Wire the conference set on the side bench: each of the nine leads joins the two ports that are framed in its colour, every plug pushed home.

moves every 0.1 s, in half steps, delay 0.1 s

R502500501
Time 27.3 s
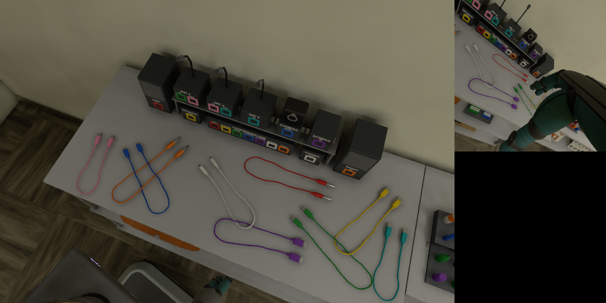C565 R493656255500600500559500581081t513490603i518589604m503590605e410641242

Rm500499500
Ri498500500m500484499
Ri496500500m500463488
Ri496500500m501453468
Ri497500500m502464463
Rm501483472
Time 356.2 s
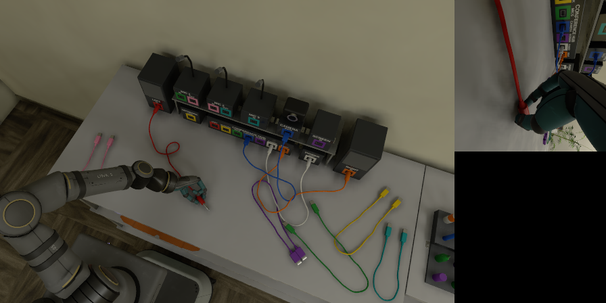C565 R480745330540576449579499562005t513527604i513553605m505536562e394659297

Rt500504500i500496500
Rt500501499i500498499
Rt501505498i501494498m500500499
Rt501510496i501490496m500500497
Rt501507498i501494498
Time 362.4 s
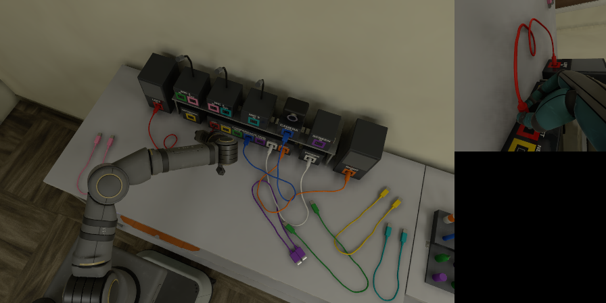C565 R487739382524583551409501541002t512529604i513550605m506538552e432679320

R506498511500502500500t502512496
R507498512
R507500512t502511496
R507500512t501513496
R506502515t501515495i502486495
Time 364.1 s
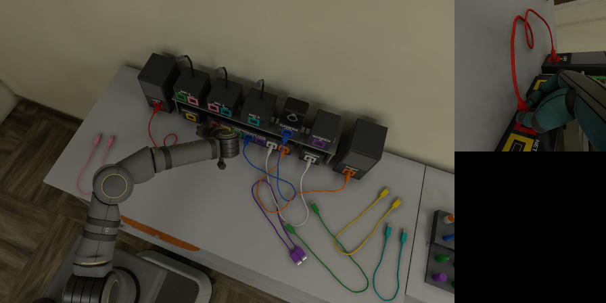C565 R489739386524583550409501541003t513529604i513552605m506538552e434681320

Rt500498500i500502500
Rt500497500
Rt500498500i500502500
Ri500501500
Rt500499500
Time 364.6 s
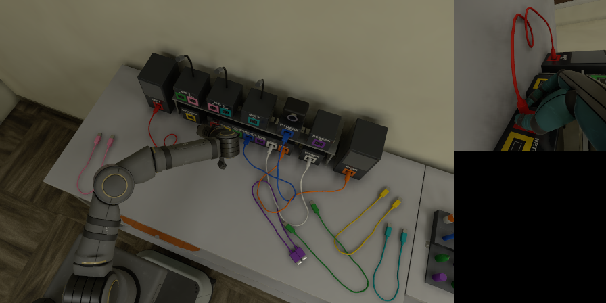C565 R489739386524583550409501542008t513526604i513555605m506538552e434681320

Rt500498500i500499500m500499505
Ri499500500m500498506
Rm500499506
Ri500501500m500500502
Rm500500502
Rm500500502
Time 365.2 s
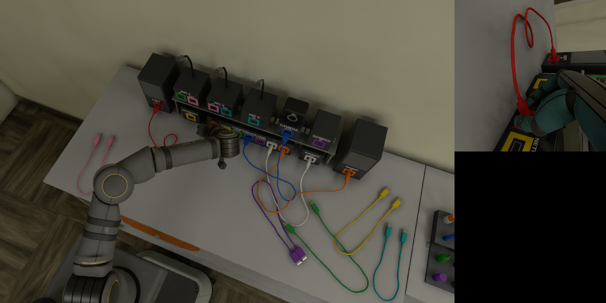C565 R489739386524583550409501542009t513524604i513556605m506536559e434681320

R499500498t500499500
R497500492504498499500m500500502
R495500486508496497500m500500502
R492500483510496497500
R491502482510496497500
R493502480510496497500m500501501
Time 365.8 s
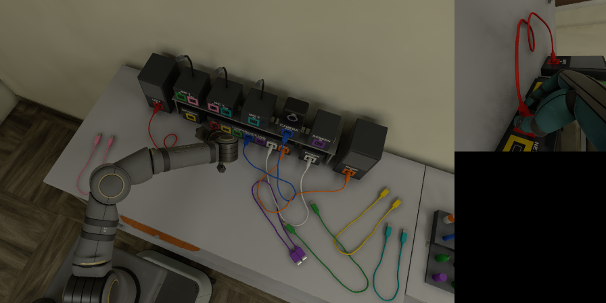C565 R488739384525580555408501540010t513523604i513556605m506536561e432679320

R491500482510496497500
hold
hold
R500500497
Rt500501500i500498500
R502498499t500504500i500496500
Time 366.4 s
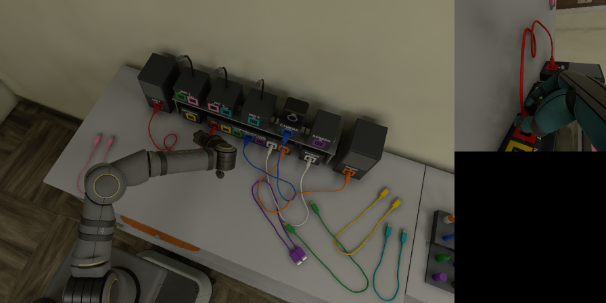C565 R486739382525577559408500538010t513523604i513556605m506537562e431678319

Ri500496500
Ri500496500
Rt500503500i501495500
Rt500503500
Ri501495500
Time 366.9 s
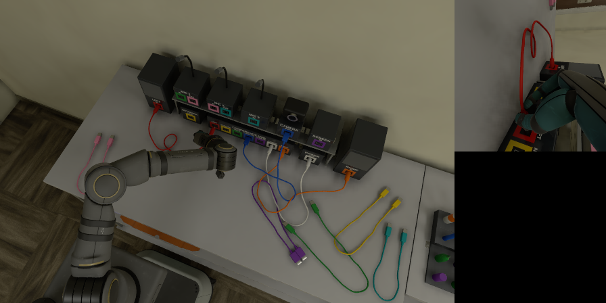C565 R487739382525577559408500538003t513528604i513550605m506537562e431678319

Rt499503500i500495500
Rt499503500i500495500
Rt500503501i499500500
Rt500501500i500496499
Rt501506498i502491497m500500499
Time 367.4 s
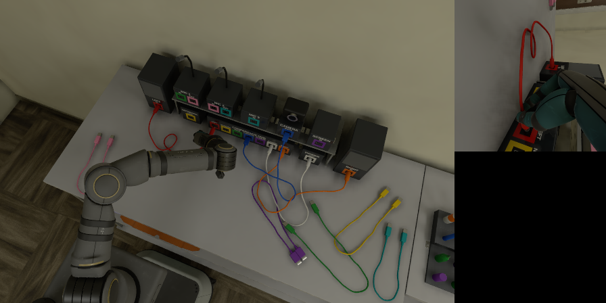C565 R486739382525577559408500538000t513530605i513547606m506537562e431678319

Rt501511495i502486494m500500497
Rt501514495i503483494
R503500500m500500497
R504500505m500500497
R506500508t502514495i503484493
R508502511m500500497
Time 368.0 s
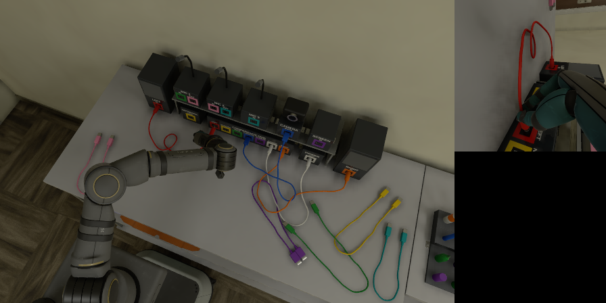C565 R486739382524577559408500538000t513531604i514544606m506537558e431678320

R510502513
R509502516
R511504519m500500498
R513504520502500499500
R515504524
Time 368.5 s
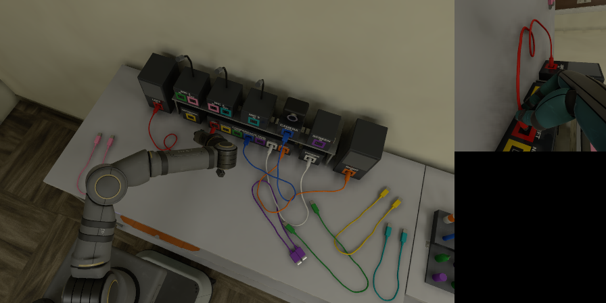C565 R487739383524577559407500538000t515531604i514544606m506537555e432679320

R516506525m500501498
R517506527
R514506519
hold
hold
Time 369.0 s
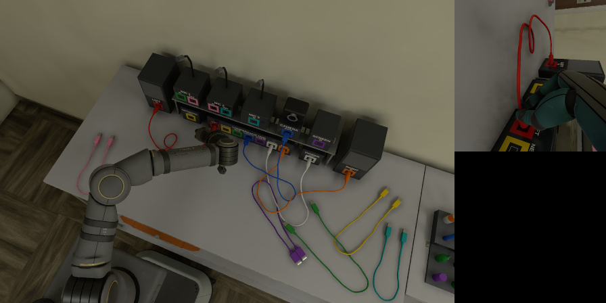C565 R488739385524577559407500538000t515531604i514544606m506538552e433680320

hold
R512506513
R513506518
R514508519
R514508519
R514508519
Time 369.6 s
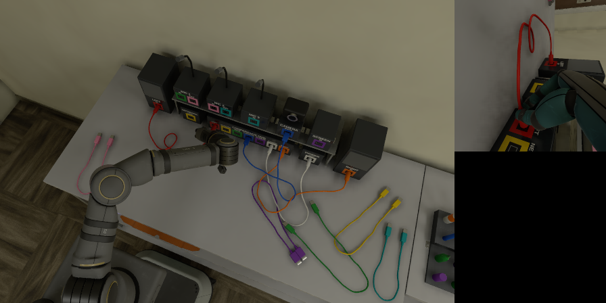C565 R488739385524577559407500537000t515531604i515544606m506538552e434680320

R513508518
R511508512t498509497i501490496m500500502
R506506505t497501499i499501499m500499505
R503506498t497494500i498508499m499499509
R500504493t497493500i498509499
R498502491t498493501i499509500
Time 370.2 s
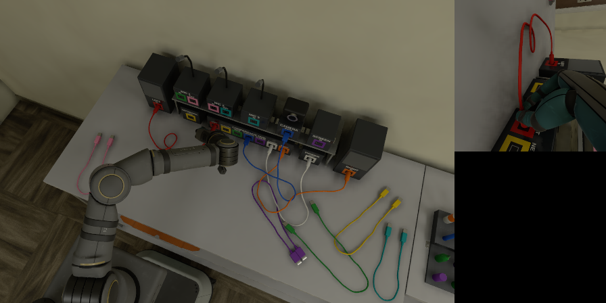C565 R488739385525577560408500538003t513527604i513550605m505537560e433680320

R497498492t499497500m500500502
R498496494t500499500i500502500
R499496496t501497500i500502500
R499492496t501496500i500504500
R497488492i500503500
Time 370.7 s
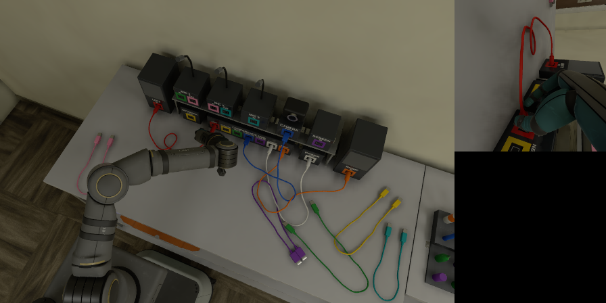C565 R487739383525576560408500538011t513523604i513556605m505537562e432679320

R494480485t500494500i500506500e493478490
R490470473
R481460454
R476456441
R476462441
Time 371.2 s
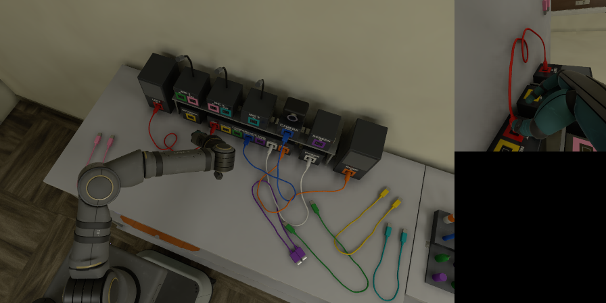C565 R484732376525576560408500538020t513517604i513562605m505537562e427671316

R483470453
R490484473
R496492488
hold
hold
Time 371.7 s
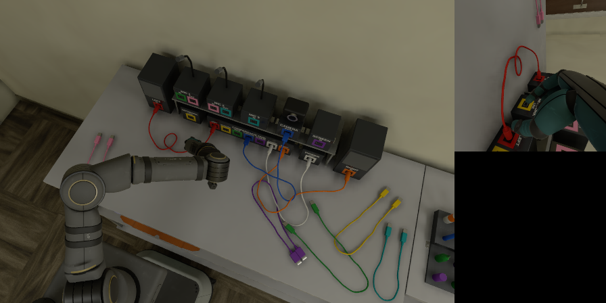C565 R482728370525576560408500538020t513517604i513562605m505537562e424667314

hold
R498490487496506501500
R495478469492512503500
R488458447488524507500
R485444429483532510500
R484438418480538513500
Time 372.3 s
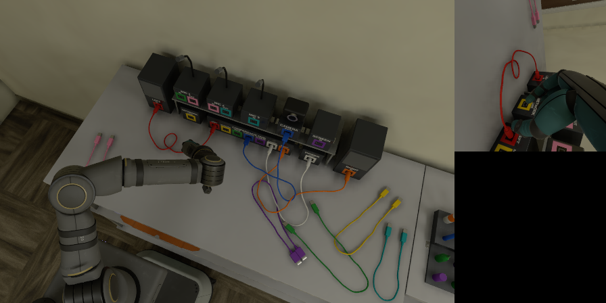C565 R480722362529581551413500549020t513517604i513562605m505537562e417661309

R484438415479542515500
R492446419479546518500
R502454422480552520500
R510462426479558523500
R514466428482560523500e468510501
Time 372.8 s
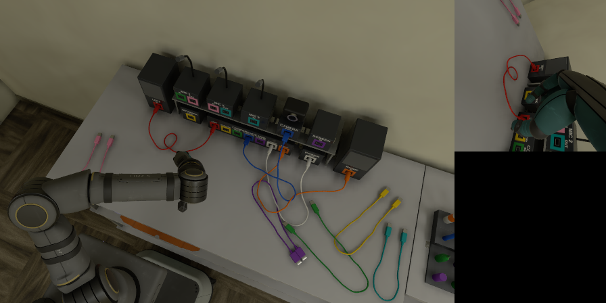C565 R478711342531591526437500578020t513517604i513562605m505537562e406656300

R516468428483560525500e476514508
R516470431486558525500e486512511
R514476442491550522500
R511482457495538516500
R507490475497522510500
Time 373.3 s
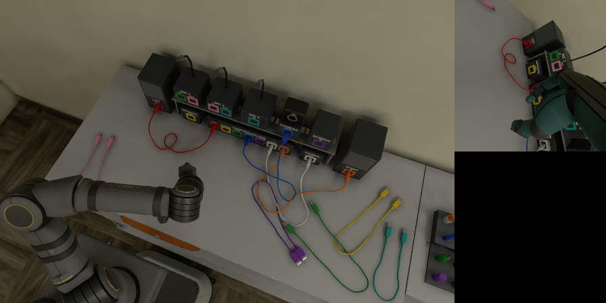C565 R481705327521598506474500597020t513517604i513562605m505537562e403658301

R504496489
hold
hold
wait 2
R508496504502500496500
R522488509507500490500
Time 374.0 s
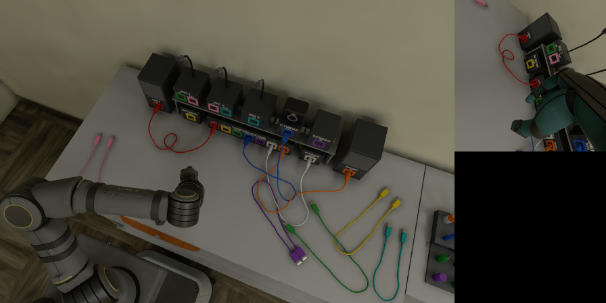C565 R481704326520598505478500598020t513517604i513562605m505537562e403658302

R542476516516500478500e508488487
R567458523525502464500e511478477
R591440522533506451500e513472468
R613420518538514440500e517466460
R634402503542524432500e523462451
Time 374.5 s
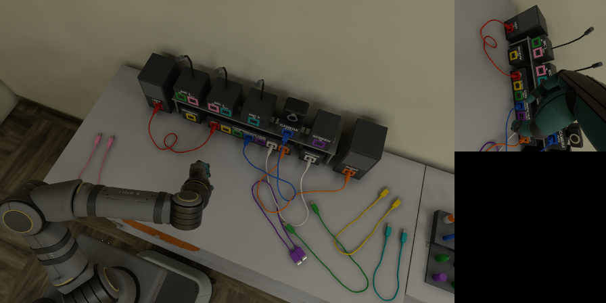C565 R495696330543588520479489597020t513517604i513562605m505537562e406653296

R649388476540538430500e528460444
R660386441537554433500e535460437
R663398401530570440500e540462430
R659426362522582456500e545466427
R645464333516590478500e555470419
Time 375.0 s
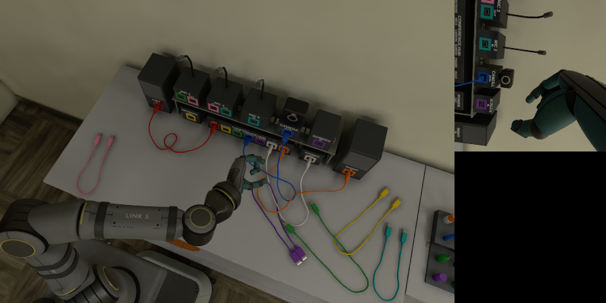C565 R530671320586550514503468595020t513517604i513562605m505537562e415644282

R625508330515586504500e568476410
R600554346516576528500e579486404
R571598375515560551500
R541632407514542566500e586508411
R511648444514524576500e584516418
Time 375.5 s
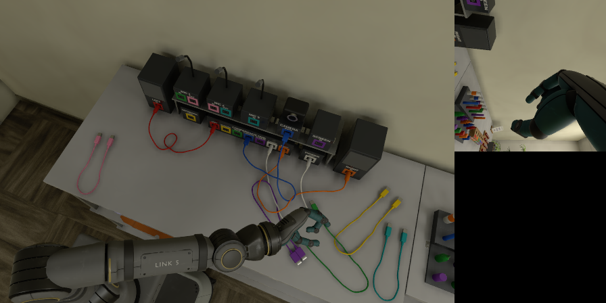C565 R554679285573562471559464573020t513517604i513562605m505537562e432642261

R486650478517506580500e578524427
R468636507517492577500e571528438
R459614525520482567500e563532448
R457588532519478556500e551530457
R462562533517480542500e541526467
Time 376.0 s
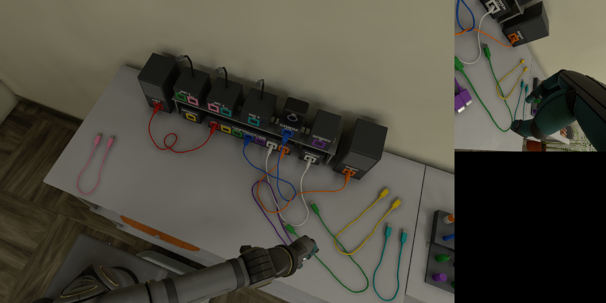C565 R548711282527594481571494570020t513517604i513562605m505537562e448648247

R472538526514484529500e529518479
R482520516509490516500e516512488
hold
hold
hold
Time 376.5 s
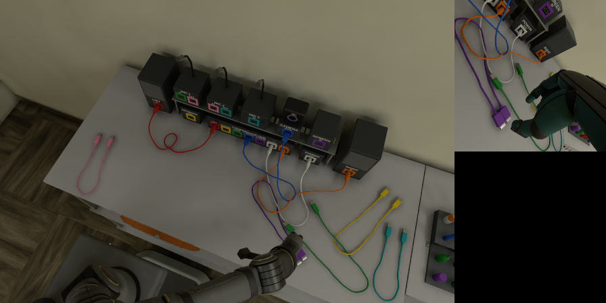C565 R543718286512599491564500576020t513517604i513562605m505537562e451650244

R501500502
hold
R504506502
R508518501
R517538500498502501500
R527562500498504501500
R530572500498506501500
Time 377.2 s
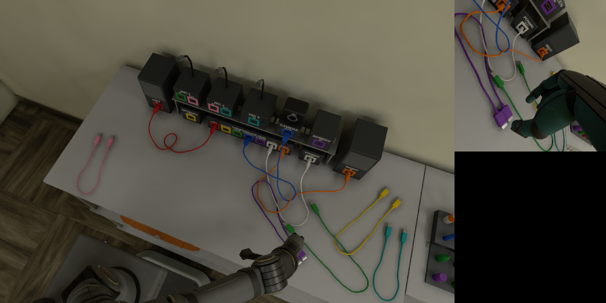C565 R545724286511599490565500576020t513517604i513562605m505537562e455653244

R528566501
R520548500500504500500
hold
R503510500
hold
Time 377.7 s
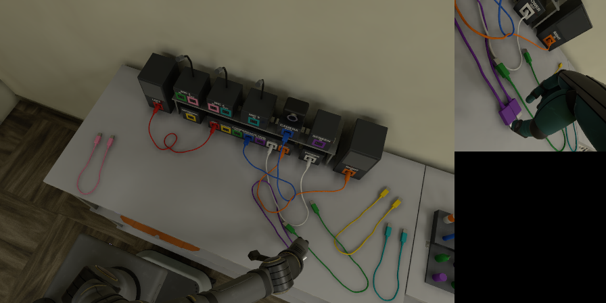C565 R549734286510599490567501574020t513517604i513562605m505537562e461657244

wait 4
R500498503
hold
hold
hold
R498508501500508500500t500503500i500497500
R497514502500518500500t500504500i500498500
R498520504500524500500t500509499i500494499m500500498
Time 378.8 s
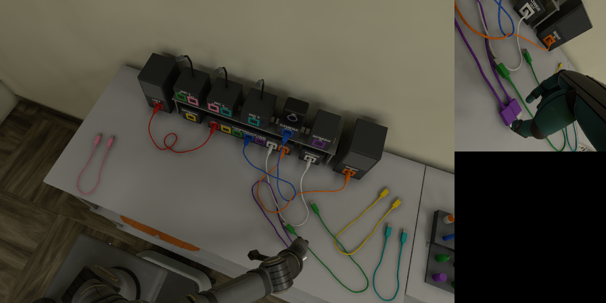C565 R549734286510599489569501572018t513518604i513561605m505537562e461656245

R498522504500526500500t500501500i499500500m500500501
R497524502500524500500t500504499i500496499m500500499
R497522502500524500500t500497501i500501501m500500501
R497522502500518500500t500502500i500498500
R500522503499514498500t501507499i501494499m500500498
